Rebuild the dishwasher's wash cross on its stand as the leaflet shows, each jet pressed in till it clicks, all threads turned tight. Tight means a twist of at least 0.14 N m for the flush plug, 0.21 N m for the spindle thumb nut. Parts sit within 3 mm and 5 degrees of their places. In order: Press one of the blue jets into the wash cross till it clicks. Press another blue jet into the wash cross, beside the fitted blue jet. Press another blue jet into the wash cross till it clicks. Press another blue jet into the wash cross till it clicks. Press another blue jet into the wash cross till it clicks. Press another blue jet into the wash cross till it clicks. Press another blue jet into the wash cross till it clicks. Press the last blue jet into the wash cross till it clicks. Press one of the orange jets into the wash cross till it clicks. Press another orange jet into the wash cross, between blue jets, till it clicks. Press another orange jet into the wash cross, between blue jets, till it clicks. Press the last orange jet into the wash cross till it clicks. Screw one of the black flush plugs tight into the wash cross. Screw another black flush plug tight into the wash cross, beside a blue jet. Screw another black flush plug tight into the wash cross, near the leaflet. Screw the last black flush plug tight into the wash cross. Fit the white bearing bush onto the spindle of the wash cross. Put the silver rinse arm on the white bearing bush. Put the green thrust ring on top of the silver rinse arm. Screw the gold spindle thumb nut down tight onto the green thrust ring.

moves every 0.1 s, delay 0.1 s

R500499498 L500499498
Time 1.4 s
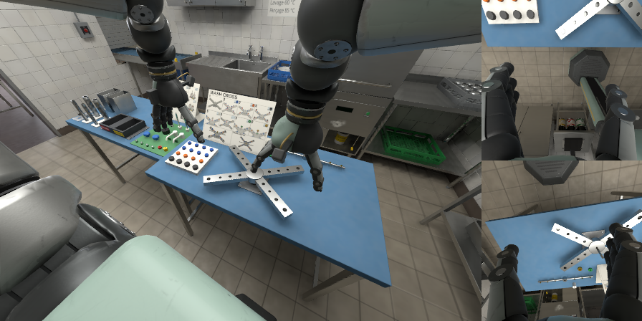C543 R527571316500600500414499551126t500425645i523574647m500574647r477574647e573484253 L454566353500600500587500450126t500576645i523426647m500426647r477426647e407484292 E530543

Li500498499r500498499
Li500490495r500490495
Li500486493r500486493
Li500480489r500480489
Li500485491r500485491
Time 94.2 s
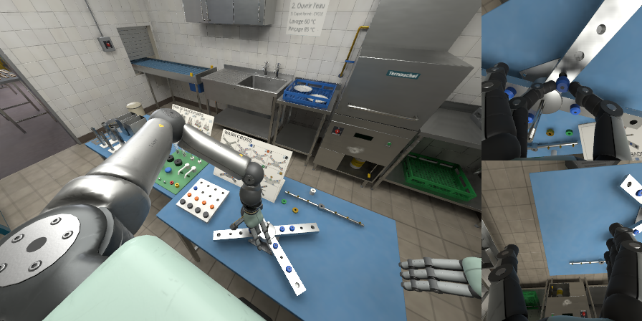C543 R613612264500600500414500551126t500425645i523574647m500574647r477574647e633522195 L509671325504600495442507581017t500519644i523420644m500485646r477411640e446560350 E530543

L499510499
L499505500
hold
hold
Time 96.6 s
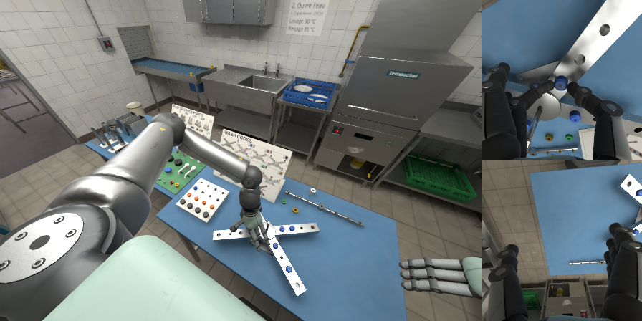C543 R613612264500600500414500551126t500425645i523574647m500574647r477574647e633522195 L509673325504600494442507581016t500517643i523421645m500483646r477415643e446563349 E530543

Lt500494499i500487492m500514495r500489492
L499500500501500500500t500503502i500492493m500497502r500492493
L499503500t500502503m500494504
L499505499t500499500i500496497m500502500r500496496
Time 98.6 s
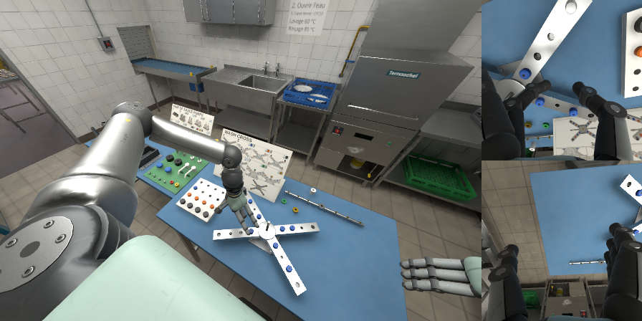C543 R613611264500600500414500551126t500425645i523574647m500574647r477574647e634522195 L492663340505600495436507577032t500526645i523400631m500476647r477399631e427555347 E530543

L456507537500495501500i500498498r500497498
L458507537500495500500
L457508535500494500500i500498498r500499499
L457507536501494500500i500497497r500499499
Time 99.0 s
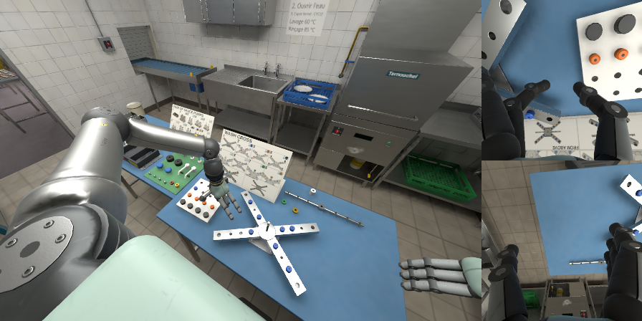C543 R613612264500600500414500551126t500425645i523574647m500574647r477574647e634522196 L473668357505600495430507571033t500526645i523400631m500475647r477398629e412555341 E530543

L458507536501494500500
L458507536501494500500e492499496
L457507536500494501500
L459507536501495500500
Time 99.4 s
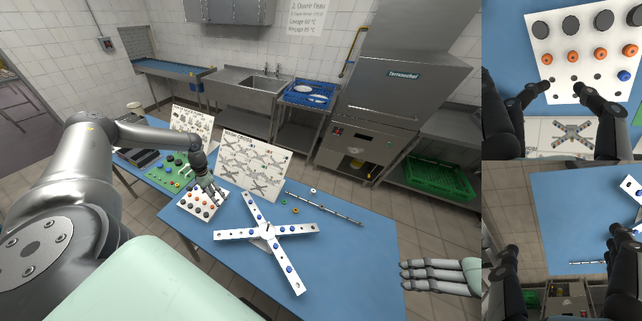C543 R613612264500600500414500551126t500425645i523574647m500574647r477574647e634523195 L454671373505600496424507564033t500526645i523400631m500475647r477397629e405556336 E530543

L459508534501495500500
L461506533501495500500
L469504526500496500500
L478503518500497501500
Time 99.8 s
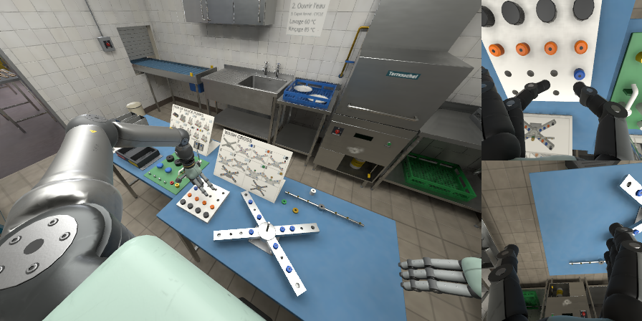C543 R613612264500600500414500551126t500425645i523574647m500574647r477574647e634522195 L437675388506600496419507558033t500526645i523400631m500475647r477397629e404558336 E530543

L488501509501498501500
hold
hold
hold
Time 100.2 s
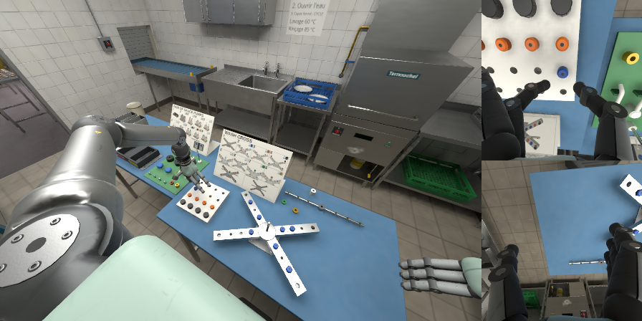C543 R613612264500600500414500551126t500425645i523574647m500574647r477574647e634522195 L432676391505600496418507556033t500526645i523400631m500475647r477397629e406559337 E530543

L501507499500500500500t500499500i500498498m500501500
L501514498t500496499i500499499m500506499r500502501
L501516498t500499500i500498498m500501500r500500501
L501514499i500496496
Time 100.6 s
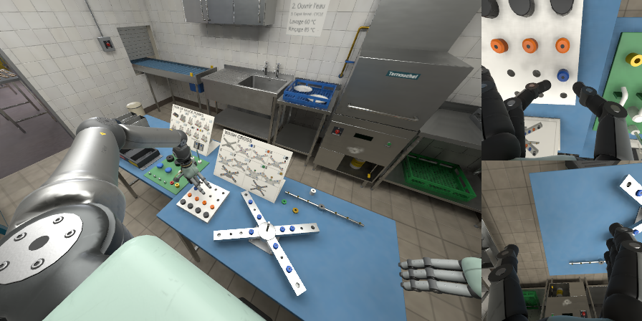C543 R613612264500600500414500551126t500425645i523574647m500574647r477574647e634522195 L433680391505600496418507556029t500525645i523400632m500478646r477399630e407561338 E530543

L500512498i500496496
L500510498t500499500i500497497m500502500
L500510499t500495500m500505500
L500509499
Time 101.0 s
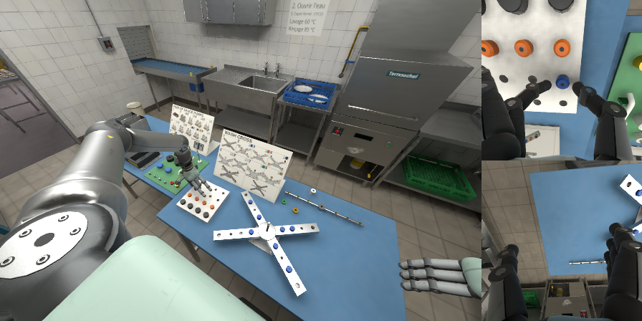C543 R613612264500600500414500551126t500425645i523574647m500574647r477574647e634522195 L433685391506600496418507556029t500525645i523401632m500478647r477398629e410564339 E530543

L500505498t500495500m500505500
Lt500496500m500505500
Lt500496500m500505500
Lt500500501m500501500
Lt500497499i500497498m500506497r500501501
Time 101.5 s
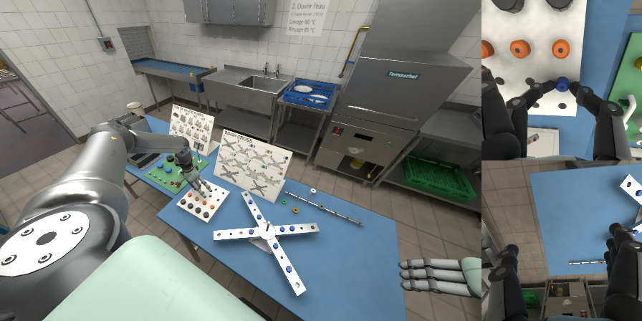C543 R613612264500600500414500551126t500425645i523574647m500574647r477574647e634523196 L433687392505600497418506556019t500520645i523401632m500483647r477398629e411565339 E530543

Lt500493498i500501500m500512495r500505504
L500501498t500491497i500504503m500515494r500506505
L500496498i500506505m500513495r500506505
L501488498t500491497i500506505r500506505
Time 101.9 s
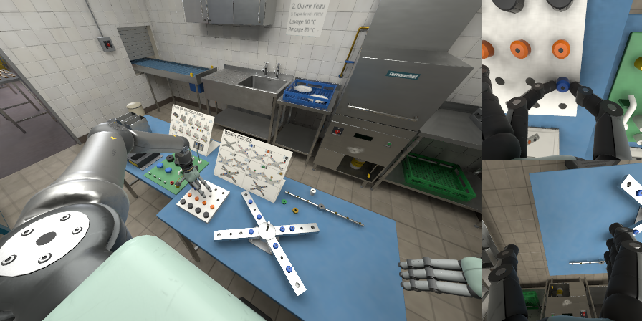C543 R613612264500600500414500551126t500425645i523574647m500574647r477574647e634522196 L433687391505600497418506556017t500520645i523403634m500485646r477402633e410565339 E530543

L501477498i500507505r500507505
L504472494i500506504r500507504
L516476481500501499500i500505503r500507504
L530482468500503500500i500506503r500507504
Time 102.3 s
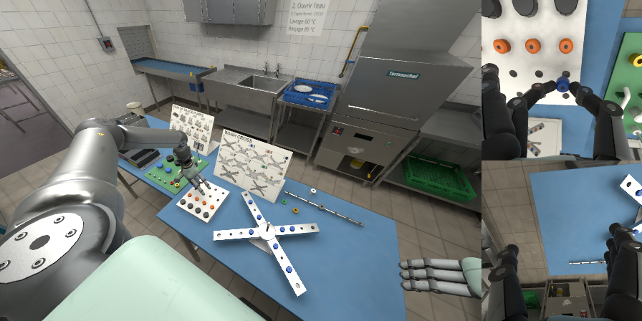C543 R613612263500600500414500551126t500425645i523574647m500574647r477574647e634522195 L435678389506600497418507557017t500520645i523410639m500485646r477411639e406561337 E530543

L537488461499503500500t500490497i500505503r500507504
L541491458499503500500i500506503r500507504
L540492458500503500500i500505503r500506503
L540492458500503500500t500491497r500505503
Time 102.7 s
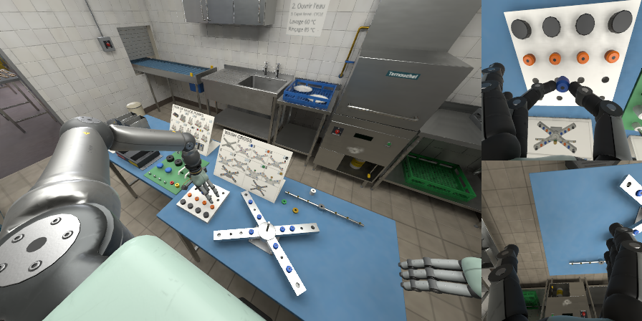C543 R613612264500600500414500551126t500425645i523574647m500574647r477574647e634522196 L451673373505600496421507560017t500519645i523417643m500485646r477418643e402559334 E530543

L539492457499503500500e510497507
L540492457499503500500
L540491458500503500500
L540492457500503500500
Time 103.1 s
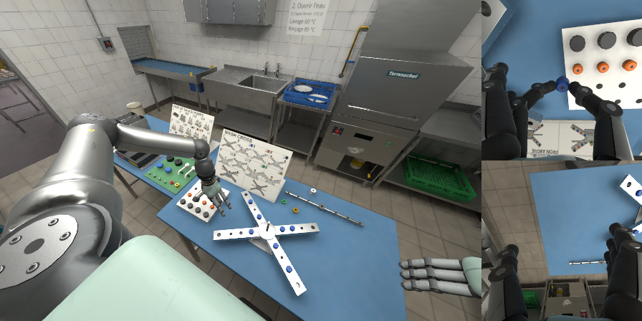C543 R613612264500600500414500551126t500425645i523574647m500574647r477574647e634522196 L469669354505600496423506564017t500519645i523419644m500485646r477422645e405558337 E530543

L539493458499503500500
L540492458499503499500e533502515
L538492459499503499500e538500515
L536493461499503500500
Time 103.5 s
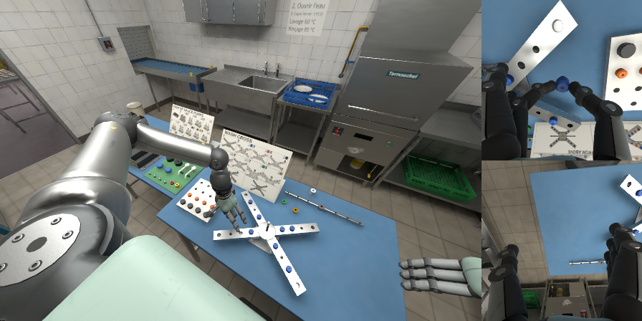C543 R613612264500600500414500551126t500425645i523574647m500574647r477574647e634523196 L487666336505600496426507567017t500519645i523419644m500485646r477422645e416559342 E530543

L529494468500503500500
L521495477
L511497487
hold
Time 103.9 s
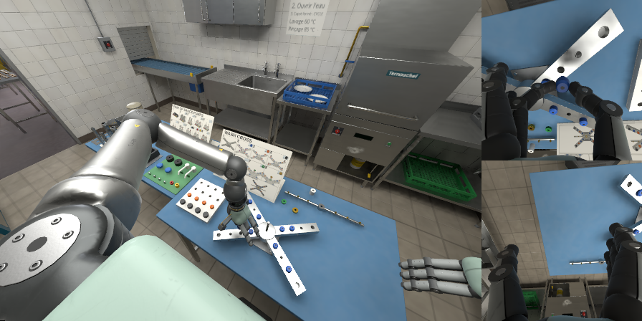C543 R612612264500600500414500551126t500425645i523574647m500574647r477574647e633522196 L498664324505600496429507570017t500519645i523419644m500485646r477422645e431560348 E530543

hold
hold
hold
hold
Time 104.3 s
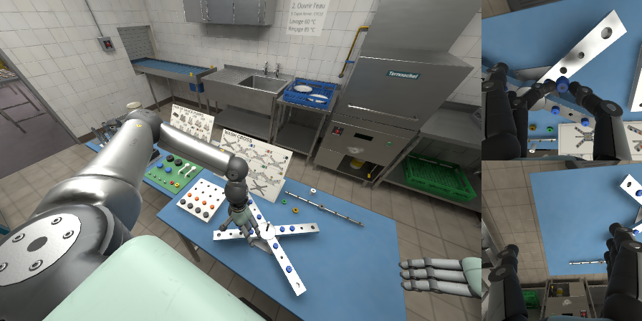C543 R613612264500600500414500551126t500425645i523574647m500574647r477574647e634522195 L499664324505600495429507570017t500519645i523419644m500485646r477422645e432560348 E530543

L499510498
L498519498
L498519498
L499515499
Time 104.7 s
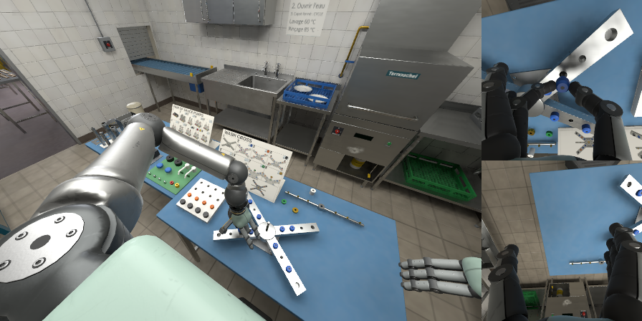C543 R613612264500600500414500551126t500425645i523574647m500574647r477574647e633522196 L498669324505600495429507570017t500519645i523419644m500485646r477422645e432563348 E530543

L500512500
L499509499
L499505499
hold
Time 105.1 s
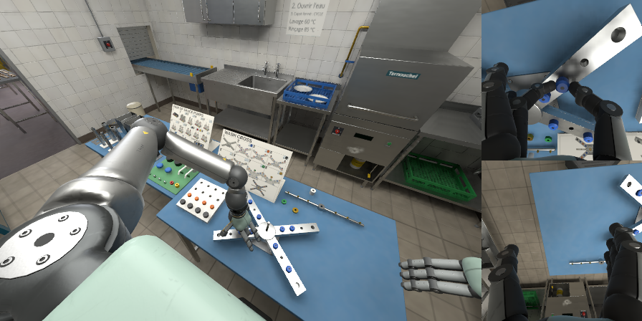C543 R613612264500600500414500551126t500425645i523574647m500574647r477574647e633522196 L498674324505600495429507570016t500519644i523419644m500485646r477422646e433566347 E530543

hold
hold
L498503499t500484493i500498499m500523490r500497498
L498505499500500501500t500475487m500536479
